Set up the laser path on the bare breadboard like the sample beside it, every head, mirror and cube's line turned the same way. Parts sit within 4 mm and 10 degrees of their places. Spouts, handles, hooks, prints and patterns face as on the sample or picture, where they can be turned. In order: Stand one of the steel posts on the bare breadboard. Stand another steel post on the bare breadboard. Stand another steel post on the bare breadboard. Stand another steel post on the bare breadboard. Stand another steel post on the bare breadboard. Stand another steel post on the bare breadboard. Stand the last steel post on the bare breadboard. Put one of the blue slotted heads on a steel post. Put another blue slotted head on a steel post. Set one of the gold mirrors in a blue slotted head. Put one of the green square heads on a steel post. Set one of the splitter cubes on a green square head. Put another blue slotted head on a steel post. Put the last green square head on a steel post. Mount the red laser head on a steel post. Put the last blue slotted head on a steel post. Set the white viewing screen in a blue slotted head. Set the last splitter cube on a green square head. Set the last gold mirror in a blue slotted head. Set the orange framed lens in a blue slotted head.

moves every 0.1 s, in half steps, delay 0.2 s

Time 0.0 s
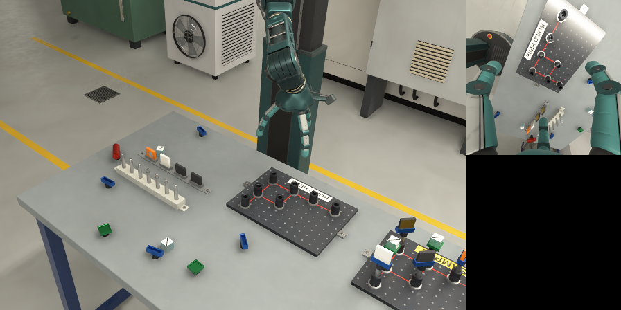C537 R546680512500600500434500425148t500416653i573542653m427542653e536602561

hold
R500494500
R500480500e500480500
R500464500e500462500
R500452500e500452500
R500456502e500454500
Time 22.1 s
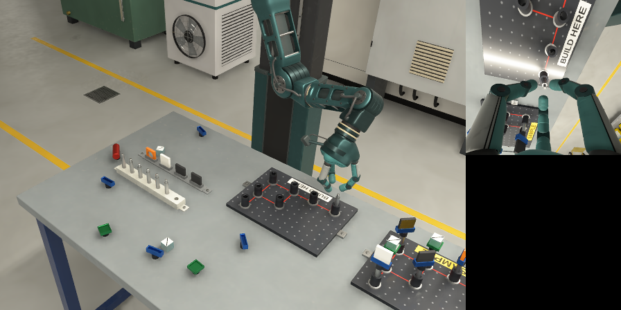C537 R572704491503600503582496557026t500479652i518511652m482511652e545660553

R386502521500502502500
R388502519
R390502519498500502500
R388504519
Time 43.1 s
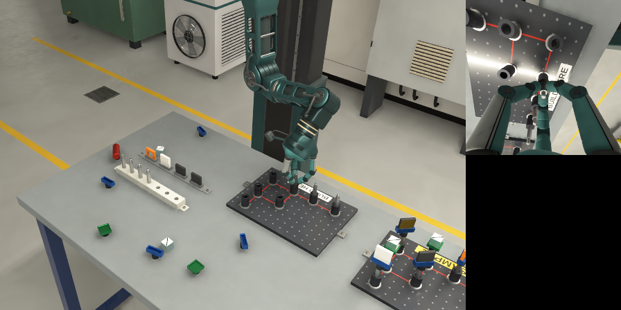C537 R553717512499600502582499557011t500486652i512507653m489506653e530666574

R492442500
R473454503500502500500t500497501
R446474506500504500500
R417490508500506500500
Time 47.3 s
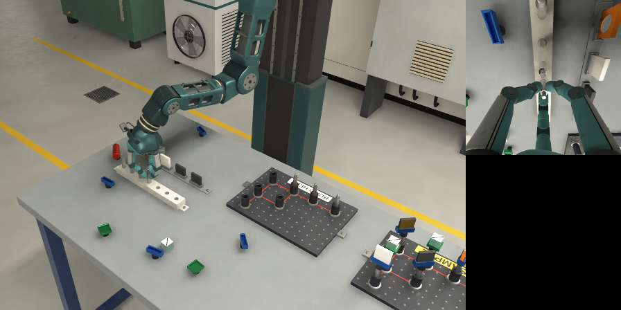C537 R445720521500600500595500532006t500489652i510506652m490506652e513664569

R500468500t500522486
R502450498
R509440498
R530450494
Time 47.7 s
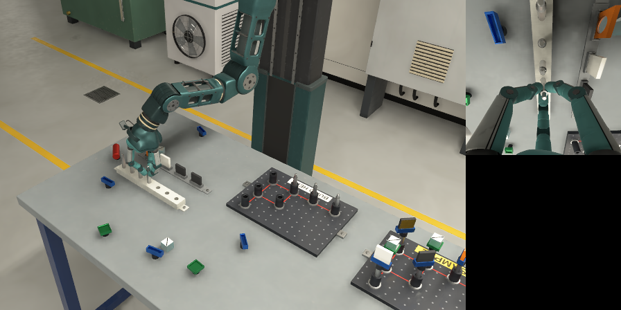C537 R445716521500600500595500532005t500490652i510506652m490506652e513664568

R554470486
R581488479
R601494473
R611498473500498500500
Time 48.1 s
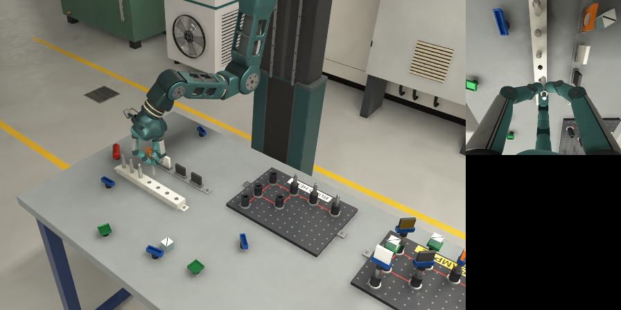C537 R453707519500600500595500532005t500490652i510506652m490506652e517665570

R612498471
R609498472
R609498472
R612498471
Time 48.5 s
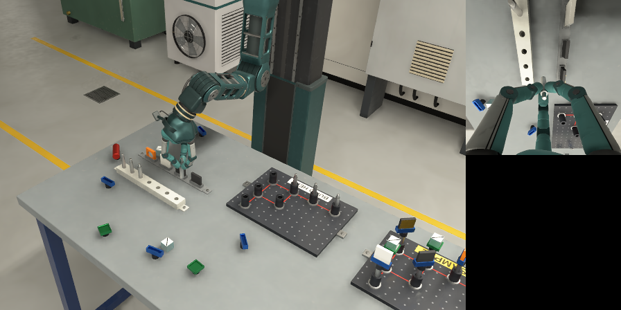C537 R476706514499600500595501533005t500490652i510506652m490506652e525666576

R612498471
R610498470500498498500
R610498469
R612498469
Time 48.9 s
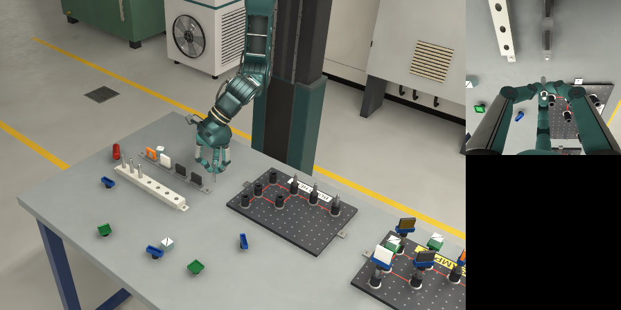C537 R500706508499600500595501533005t500490652i510506652m490506652e526666577

R612500471
R605500472
R599500472
R584504478
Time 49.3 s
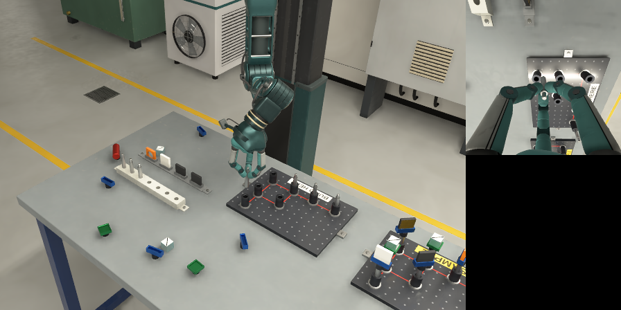C537 R523706502499600500594501533005t500490652i510506652m490506652e528666570

R565508482
R539512489
R522512494
R508508500500498498500
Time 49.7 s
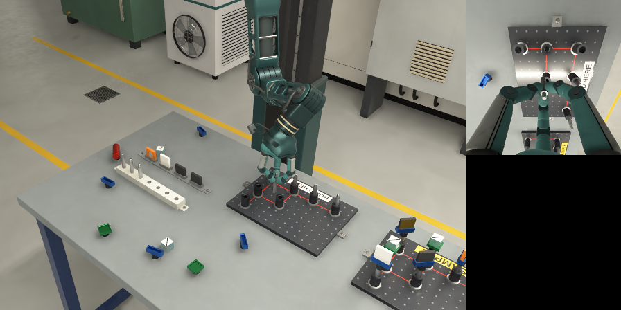C537 R539707498499600500594501533005t500490652i510506652m490506652e532664564

hold
hold
R498500500
hold
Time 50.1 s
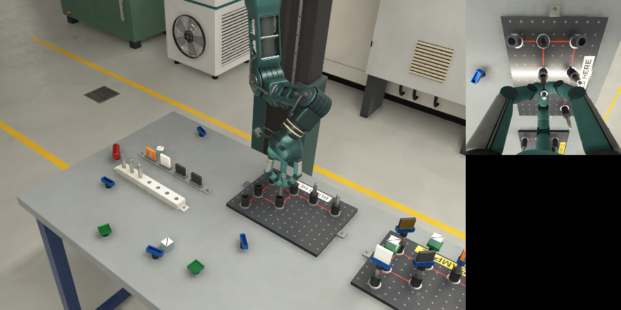C537 R541708498500600500594500534005t500490652i510506652m490506652e533664563

hold
R500502500
R498506498504500499500
R496508497
R498510498502500498500
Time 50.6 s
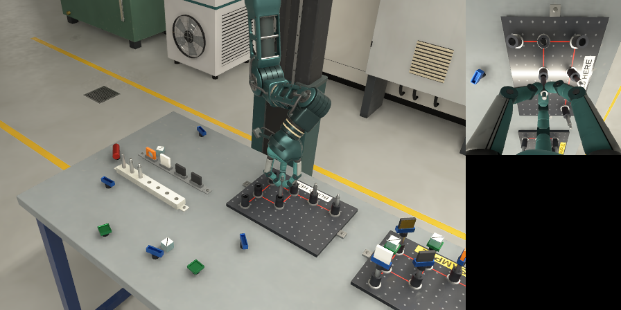C537 R541709498500600501594499534005t500490652i510506652m490506652e533664563

R500512500
R500512500
R500510500
R500510500
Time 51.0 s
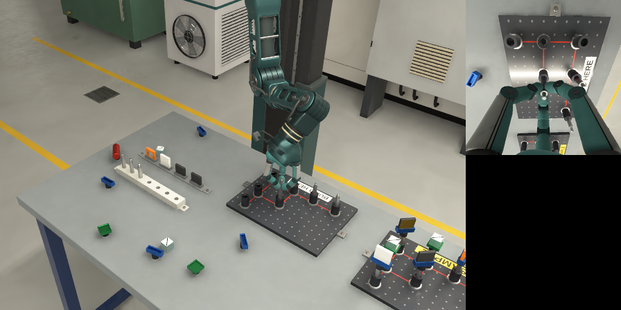C537 R540711498501600502594498534005t500490652i510506652m490506652e533664563

R500512500
R500512500
R500512500
R500512500
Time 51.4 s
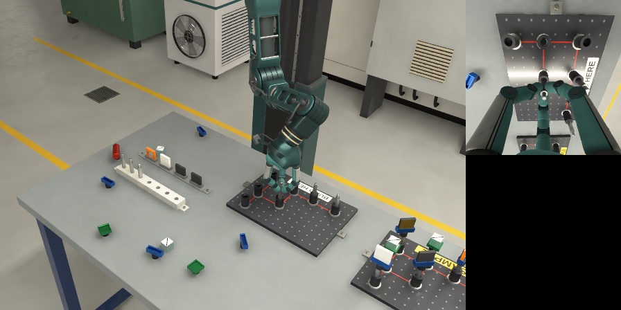C537 R540714498501600502594498534005t500490652i510506652m490506652e532664563

R500512500
R500510500
R500510500
R500512500
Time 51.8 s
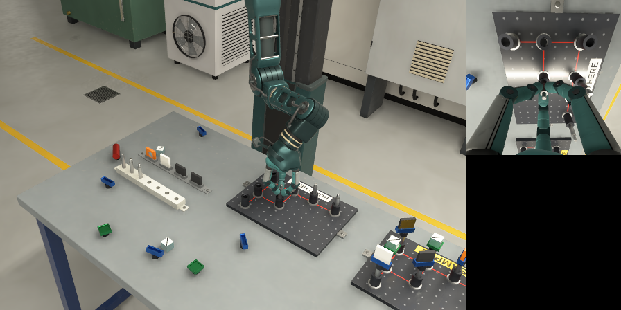C537 R540716498501600502594498534005t500490652i510506652m490506652e532664563

R500512500
hold
R500500500t500521487m528485478
hold
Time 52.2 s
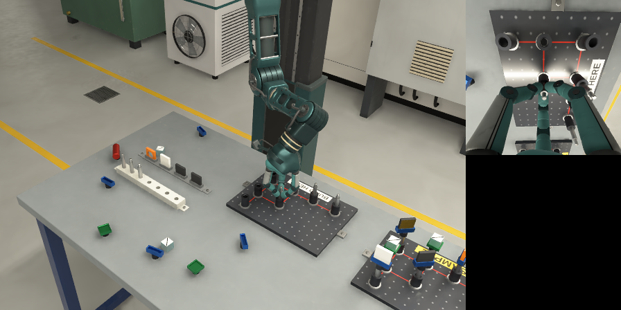C537 R540718498501600502594498534005t500490652i510506652m490506652e532664564

hold
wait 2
Ri471483476m528485478
Rt500517491i477487484m522488485
R498500500t500506497i492495495m508496495
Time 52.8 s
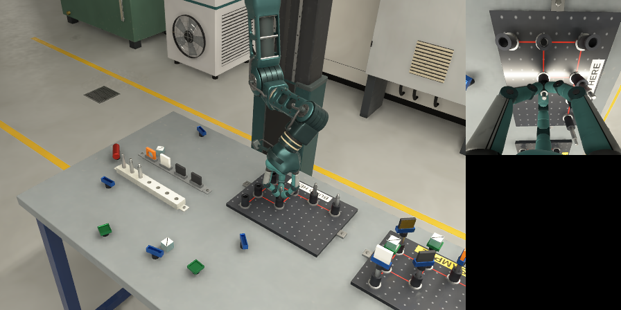C537 R540718498501600502594498534005t500490652i510506652m490506652e532664564

R498498500t500499500i501500500m499500500
R500498500t500499500
R500494500t500498500i501501500m499501500
R500482500t500498499i501501499m499501499
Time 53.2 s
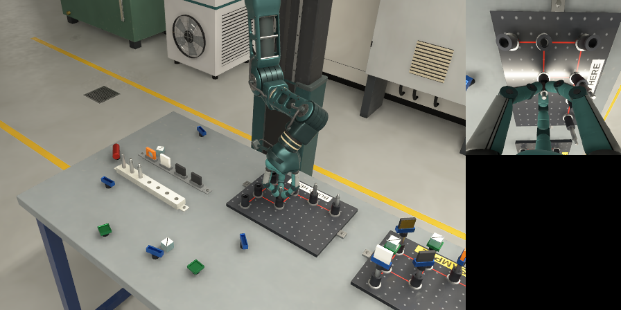C537 R540717498501600502594498534010t500488652i512507653m488507652e532664564

R500468500t500494499i504502499m496503499
R498452500t500493500i506503500m494504500
R491444502t500494501
R472454507
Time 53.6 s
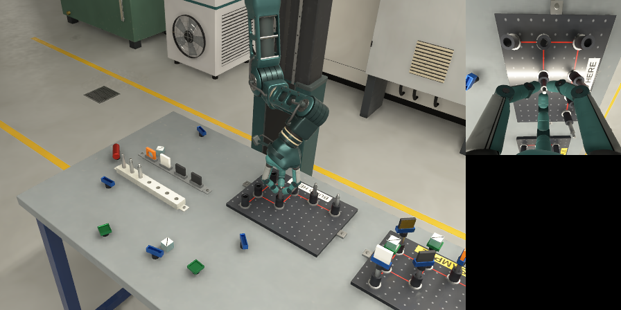C537 R540711498501600502594498534018t500482652i515509652m485509652e532664563

R450472515
R424490524t500499500
R404500530500502500500
R396502533
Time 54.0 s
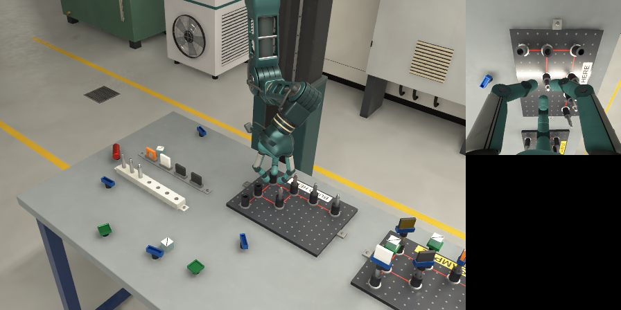C537 R531704500501600502594498534025t500479652i518511652m482511652e530665566

R393502534
R394502532
R394502532499500504500
R394502532
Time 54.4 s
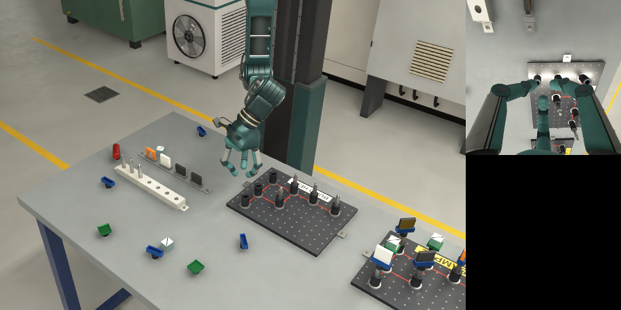C537 R508705507502600502594497533026t500479652i518511653m482511652e526666575

R394502532498502502500
R392502532
R392502532
R394502532
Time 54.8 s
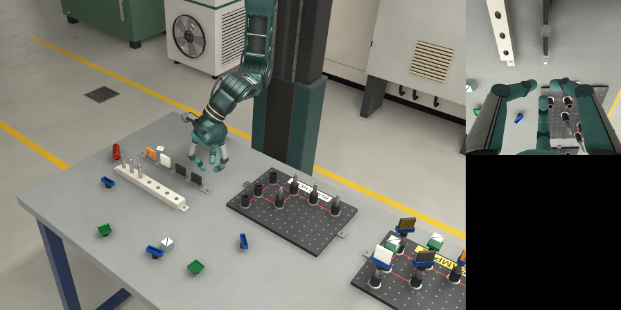C537 R486705514502600501595498532026t500479652i518511653m482511652e525666577

R394502530499500504500
R392502532
R394500532
R401500529
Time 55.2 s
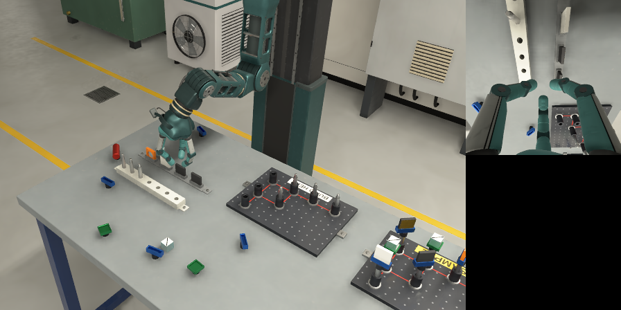C537 R463706520501600500595499532026t500479652i518511653m482511652e521666573

R409502527
R422506523500502502500
R439512519
R461526513
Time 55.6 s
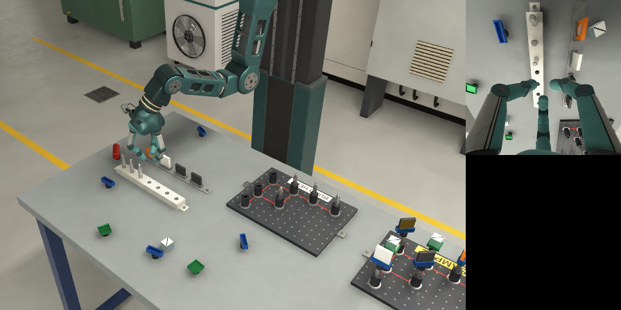C537 R444706526501600500595499532026t500479652i518511653m482511652e512664569

R480542506
R493550503
R500550500
R500538500
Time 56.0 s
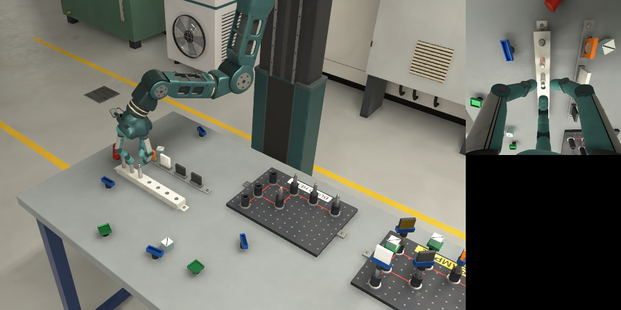C537 R438714528500600500595500532026t500479652i518511653m482511652e510664569

R500526500
R500512500
hold
hold
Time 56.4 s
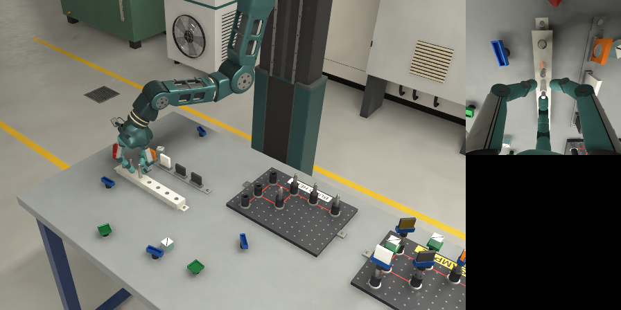C537 R438720528500600500595500532026t500479652i518511653m482511652e510664569

Rt500503500i498499500m502499500
Rt500505500i496497500m504498500
hold
Rt500505500i495497500m504498500
Rt500505500i495497500m504498500
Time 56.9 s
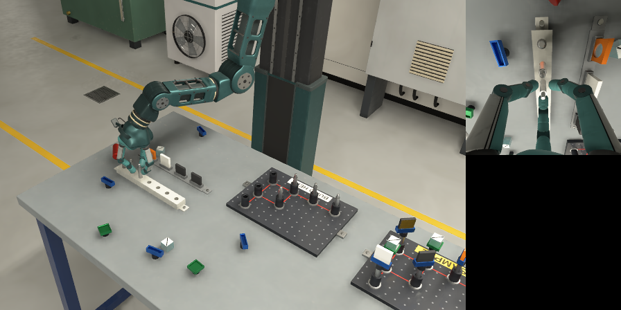C537 R438720528500600500595500532018t500483652i515509653m484509652e510664569

Rt500505500i495497500m504498500
Rt500505500i495497500m504498500
Rt500500499i497498500m501500500
Rt500509495i488493493m511493493
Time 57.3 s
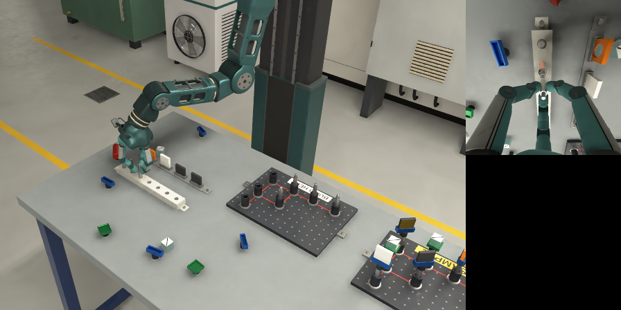C537 R438720528500600500595500532010t500488653i511506653m487507653e510664569

Rt500517489i478487483m522487484
R500498500t500524485i471483475m529483476
R500486500i472484477m528483478
R500472500t500522487
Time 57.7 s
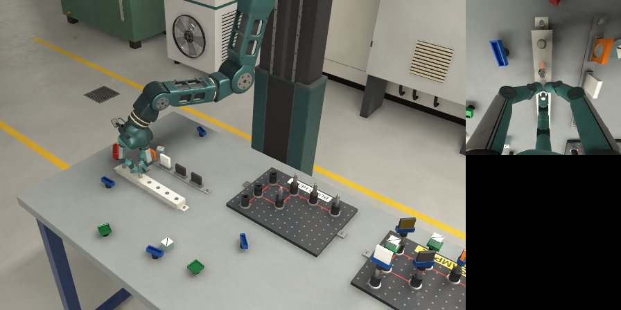C537 R438720528500600500595500532006t500489651i509505652m489506652e510664569

R502454498
R507442497
R522448494500498500500
R543466490500496500500
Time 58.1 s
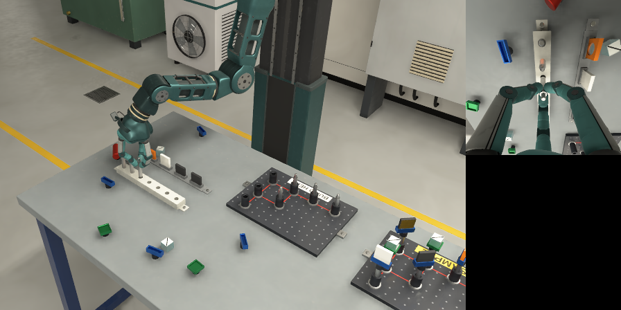C537 R438711528500600500595500532005t500490651i509505652m489506652e510664569

R570484485500494498500
R592494479500492498500
R604498480500492500500
R606498480500492500500
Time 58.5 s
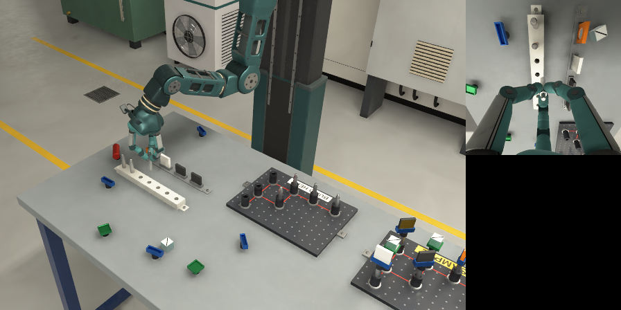C537 R452707525500600500593500536005t500490651i509505652m489506652e517665572

R605498482500492500500
R607498484500490498500
R606500488500490498500
R606500490498492498500
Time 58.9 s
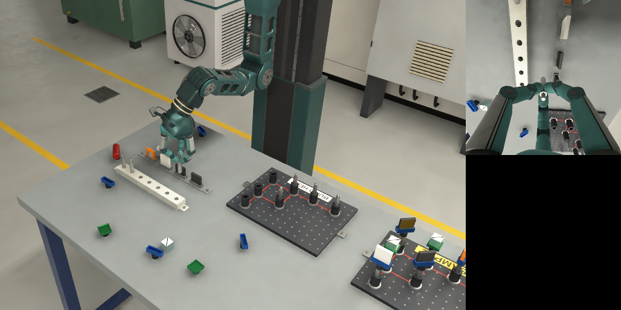C537 R474706521499600500591501541005t500490651i509505652m489506652e527666580

R607498494498492498500
R608498499500492498500
R607498503500490498500
R607498505500490498500
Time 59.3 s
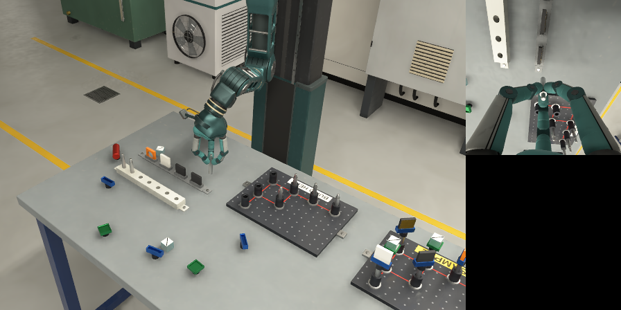C537 R497706520499600500588501547005t500490651i509505652m489506652e529665590

R609498507500492498500
R608500511500492498500
R602500512500492498500
R591500512500492498500
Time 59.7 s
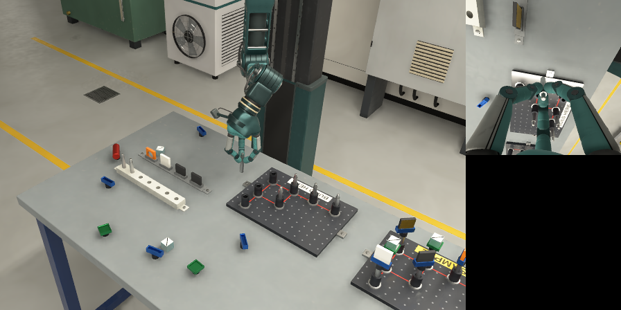C537 R519705522499600500585501553005t500490651i509505652m489506652e523665594

R575504511500494498500
R558508507502496498500
R538512505
R520512502500498498500
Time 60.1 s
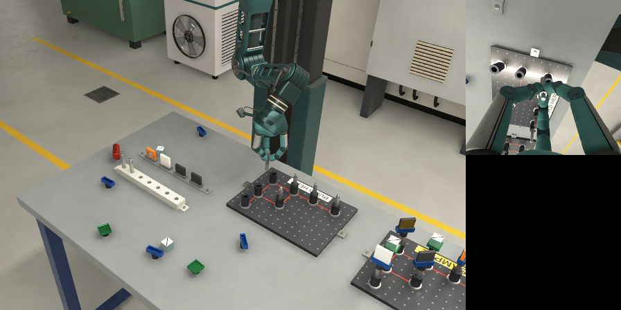C537 R536706524499600500583501556005t500490651i509505652m489506652e520665590

R508508502
Ri473485478m528483478
hold
R500500500
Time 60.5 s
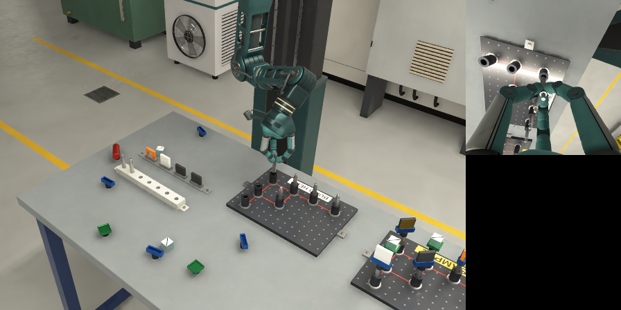C537 R538708525499600500582501557005t500490651i509505652m489506652e520665590

Rt499521487i473485478m528482478
R498504500502500498500t499521487i472485478m528482478
R498508500t499521487i472485478m528482478
R498510500502500498500t499521487i472485478m528482478
R498510500t499521487i472485478m528482478
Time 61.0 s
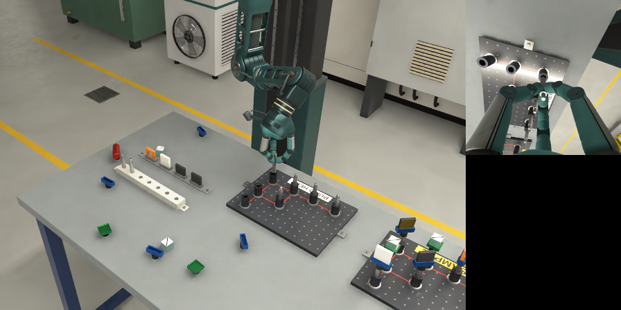C537 R538709525500600501582499557005t500490651i509505652m489506652e520665590

R500510500t499521487i472485478m528482478
R500512500t499521487i472485478m528482478
R500512500t499521487i472485478m528482478
R500512500t499521487i472485478m528482478
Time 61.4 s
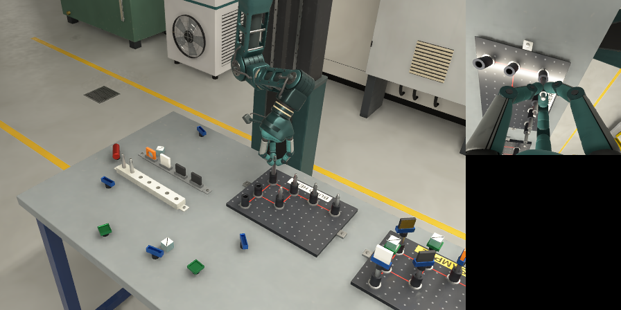C537 R538711525500600502582499557005t500490651i509505652m489506652e520665590

R500512500t499521487i472485478m528482478
R500512500t499521487i472485478m528482478
R500510500t499521487i472485477m528482477
R500510500t499521487i472485477m528482477
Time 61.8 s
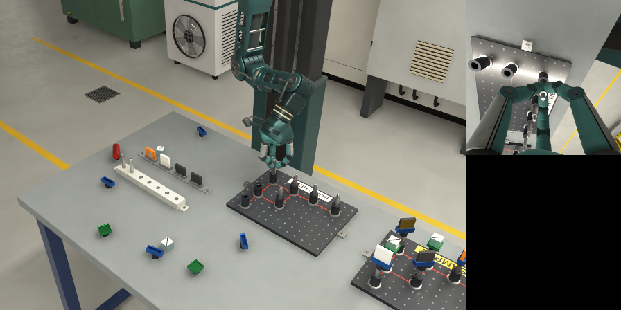C537 R538714525500600502582499557005t500490651i509505652m489506652e520665591

R500512500t499521487i472485477m527482477
R500512500t499521487i472485477m527482477
R500512500t499521487i472485477m527482477
R500510500t499521487i472485477m527482478
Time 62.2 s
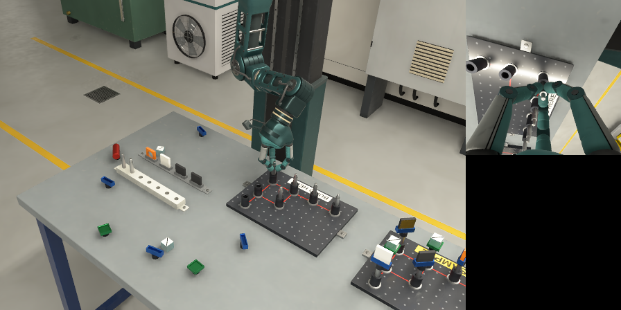C537 R538716525500600502582499557005t500490651i509505652m489506651e519665591

R500508500t499521487i472485477m527482478
Rt499521487i472485477m527482478
Rt499521487i472485477m527482478
Rt499521487i472486477m527482478
Rt499520488i473486479m526483479
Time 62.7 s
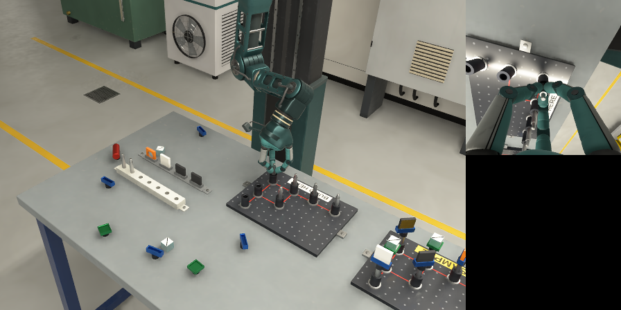C537 R538718525500600501582499557005t500490651i509505652m489506651e519665591

Rt500510495i486493492m514491492
R500500500t500499500i500500501m501500500
Ri501500500m499500500
R500500498t500499500i501501500m499501500
R500490500t500499499i501501499m499501499
R500476500t500497499i502501499m498501499
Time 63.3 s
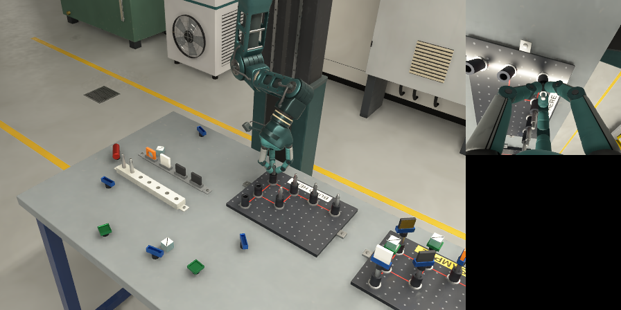C537 R538717525500600501582499557009t500488652i510506653m487507652e519665591

R498458500t500492500i508505499m494504500
R496442499t500493501i507504500
R480446498500502500500t500495501m497502501
R458464496500506500500
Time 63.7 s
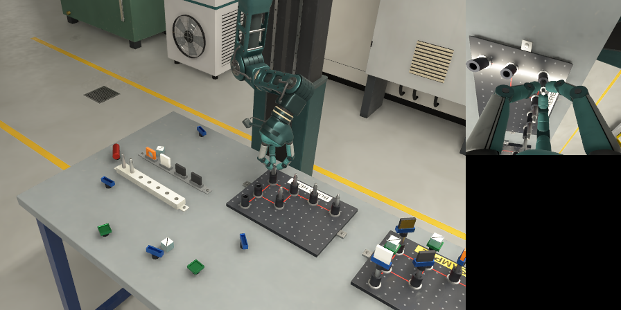C537 R538711525501600501582499557019t500482651i515508652m484509652e520665590

R430482494500510500500
R406494492500514502500
R391502493500516502500
R387504494500516502500
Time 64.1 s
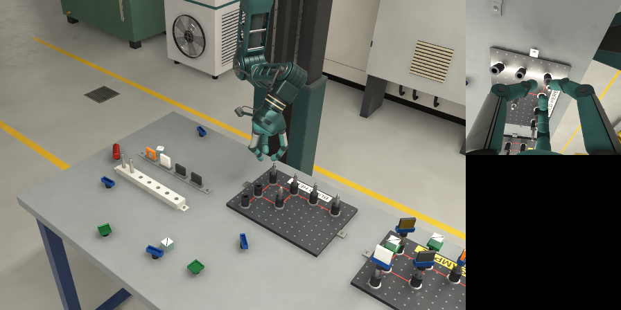C537 R527704524501600501585498553025t500479652i518510652m482511652e522665593

R387502496500516502500
R387502496500516502500
R386502500500516502500
R385502504500516502500
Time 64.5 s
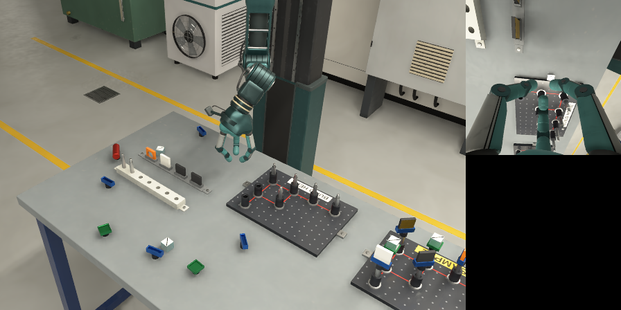C537 R504705522501600501591498542025t500479652i518510652m482511652e529665591

R384502508499518504500
R386502510499518504500
R387502515500516502500
R387502517500516502500
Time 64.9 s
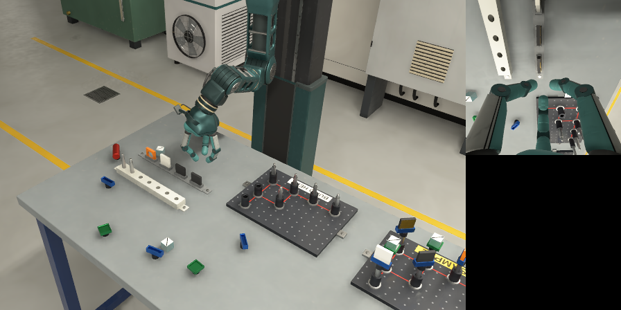C537 R480705523501600501595499531025t500479652i518510652m482511652e528666582

R388504521500516502500
R389502523500516502500
R393502526500516502500
R401502526500516502500
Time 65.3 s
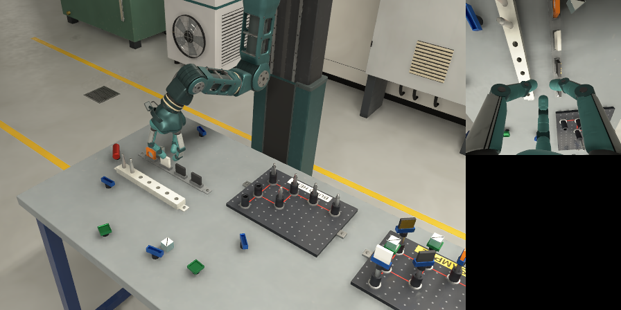C537 R456706527501600500598499519025t500479652i518510652m482511652e518665572

R414504524500512502500
R429506519500510502500
R450518515500508502500
R470536508
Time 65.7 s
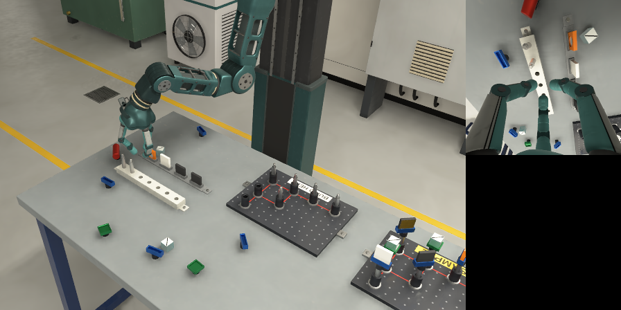C537 R436707532501600500600499510025t500479652i518510652m482511652e507663568

R487548504
R496552501
R500544500
R502532500
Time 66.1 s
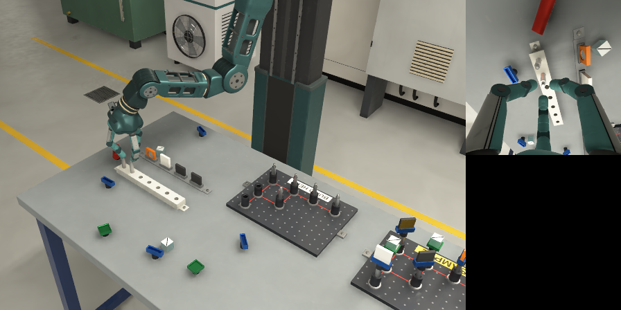C537 R431714534500600500600500507025t500479652i518510652m482511652e505663567

R502516500500502500500
R500506500
hold
hold
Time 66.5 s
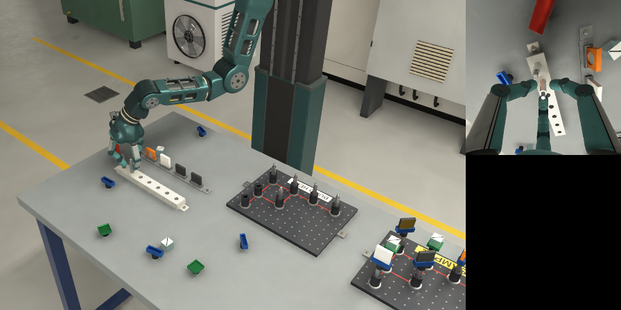C537 R431720534500600500600500506025t500479652i518510652m482511652e505663567

hold
Rt500504500i497498500m504498500
hold
Rt500504500i496498500m504497500
Rt500504500i496498500m504497500
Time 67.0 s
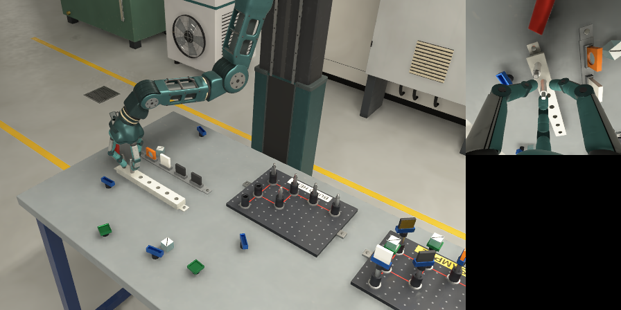C537 R431720534500600500600500506020t500482652i516509652m484509653e505663567

Rt500504500i496498500m504497500
Rt500504500i496498500m505497500
Rt500504500i496498500m505497500
Rt500502500i496498500m501500499
